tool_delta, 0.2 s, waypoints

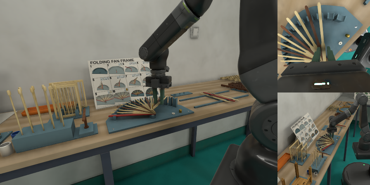R 84 213 586, 1 100 0, 86 0 -51, 21. Base. Camera 266, -2 27 96, 100 6 0

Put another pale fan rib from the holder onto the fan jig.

R504503482500500498500 B500500500
